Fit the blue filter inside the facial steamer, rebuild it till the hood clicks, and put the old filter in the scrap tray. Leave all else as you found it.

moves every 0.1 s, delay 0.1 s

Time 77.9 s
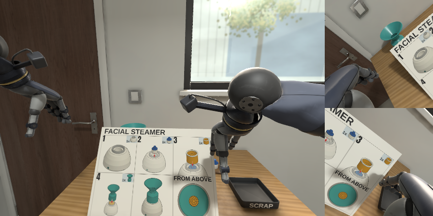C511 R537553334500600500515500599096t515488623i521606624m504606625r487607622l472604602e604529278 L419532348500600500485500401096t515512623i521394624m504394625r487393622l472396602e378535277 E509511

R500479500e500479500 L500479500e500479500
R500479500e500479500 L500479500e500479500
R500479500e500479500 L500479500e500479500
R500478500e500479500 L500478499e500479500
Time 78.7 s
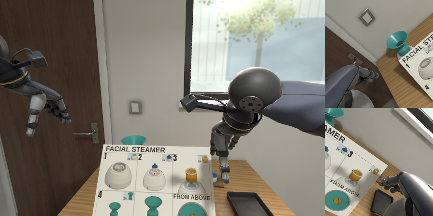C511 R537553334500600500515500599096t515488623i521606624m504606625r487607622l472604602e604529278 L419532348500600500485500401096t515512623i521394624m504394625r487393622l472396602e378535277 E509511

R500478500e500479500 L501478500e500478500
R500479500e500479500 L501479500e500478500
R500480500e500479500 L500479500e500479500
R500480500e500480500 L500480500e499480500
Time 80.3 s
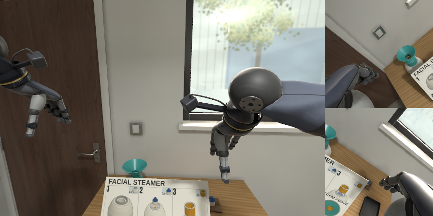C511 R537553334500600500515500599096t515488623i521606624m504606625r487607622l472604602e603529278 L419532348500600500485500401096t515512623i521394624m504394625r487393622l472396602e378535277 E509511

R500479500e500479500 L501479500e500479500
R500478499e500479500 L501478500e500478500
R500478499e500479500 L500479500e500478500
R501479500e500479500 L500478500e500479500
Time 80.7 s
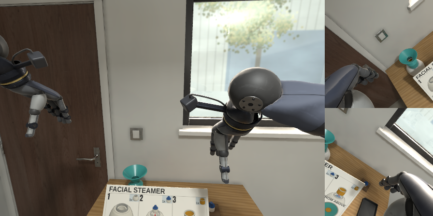C511 R536553334500600500515500599096t515488623i521606624m504606625r487607622l472604602e603529278 L419532348500600500485500401096t515512623i521394624m504394625r487393622l472396602e378535276 E509511

R501479500e500479500 L500479500e500479500
R500480500e500479500 L500480500e500479500
R500480500e500479500 L500480499e499480499
R500481500e501480500 L500481499e499481499
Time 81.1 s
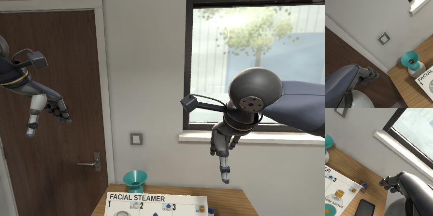C511 R537553334500600500515500599096t515488623i521606624m504606625r487607622l472604602e604529278 L419532348500600500485500401096t515512623i521394624m504394625r487393622l472396602e378535276 E509511

R500484499e501481500 L500484500e498482499
R500488499e501485500 L500488500e498486499
R500491500e501490500 L500491500e499490499
R500494501e500495500 L500494500
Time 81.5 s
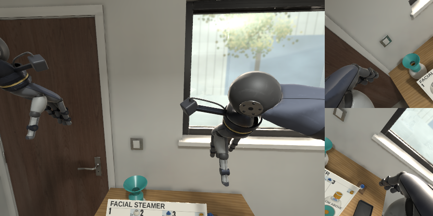C511 R537555334500600500515500599096t515488623i521606624m504606625r487607622l472604602e604530278 L419534348500600500485500401096t515512623i521394624m504394625r487393622l472396602e377537276 E509511

hold
R500499500
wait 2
E495508
E481532
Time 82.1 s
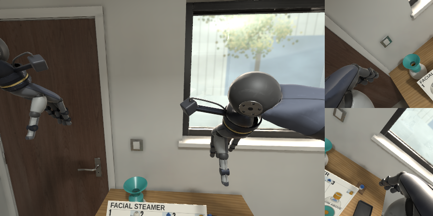C511 R537554334500600500515500599096t515488623i521606624m504606625r487607622l472604602e604530278 L419534348500600500485500401096t515512623i521394624m504394625r487393622l472396602e378537276 E509511

E461564
E444593
E435607
E440600
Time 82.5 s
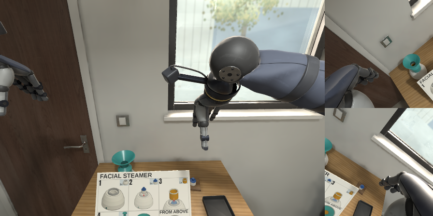C527 R518548339500600500499500600096t515488623i521606624m504606625r487607622l472604602e594524295 L400527334500600500502500400096t515512623i521394624m504394625r487393622l472396602e371530256 E499527

E455574
hold
hold
hold
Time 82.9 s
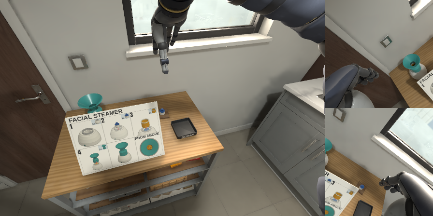C544 R497540343500600500480500598096t515488623i521606624m504606625r487607622l472604602e579516314 L382520316500600500520500402096t515512623i521394624m504394625r487393622l472396602e367523234 E488544

hold
hold
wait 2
B504500504
B514500517
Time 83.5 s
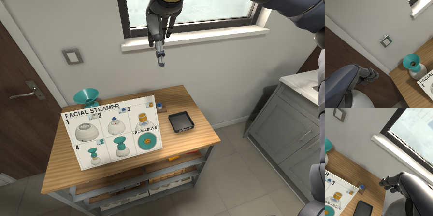C545 R496540343500600500480500598096t515488623i521606624m504606625r487607622l472604602e578516315 L381519316500600500521500402096t515512623i521394624m504394625r487393622l472396602e367523234 E488545

B528501534
R496502505 L496502504 B541502550
B551503559
B555503564
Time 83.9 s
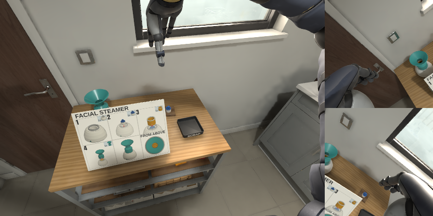C545 R496540343500600501480499598096t515488623i521606624m504606625r487607622l472604602e574516321 L381519315500600500521501402096t515512623i521394624m504394625r487393622l472396602e365523234 E488545

B555503563
B549503558
B539502547
B526501530
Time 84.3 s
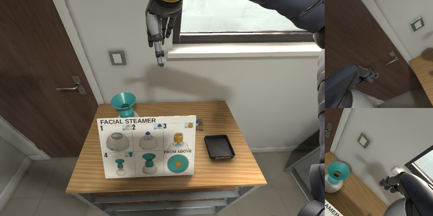C545 R496541343500600499480501598096t515488623i521606624m504606625r487607622l472604602e577516316 L381520315500600500521500402096t515512623i521394624m504394625r487393622l472396602e367523232 E488545

R503497494
R505498496 L505497497
hold
hold
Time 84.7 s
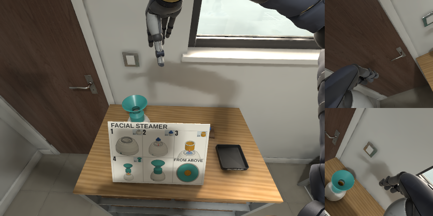C545 R496540343500600500480500598096t515488623i521606624m504606625r487607622l472604602e579516314 L381519316500600500521500402096t515512623i521394624m504394625r487393622l472396602e368523234 E488545

hold
hold
hold
Rr500499500
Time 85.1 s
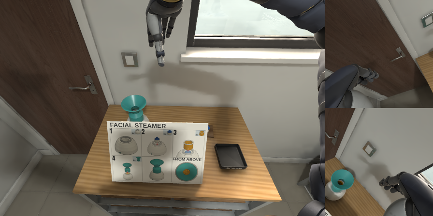C545 R496540343500600500480500598096t515488623i521606624m504606625r487607622l472604602e579516314 L381519316500600500521500402096t515512623i521394624m504394625r487393622l472396602e368523233 E488545

Ri501500500m501500500r500480501l501492504
Ri502500500m502500500r501448487l503463506
Ri502500500r502438457l507439486
Rr502459447l506447460
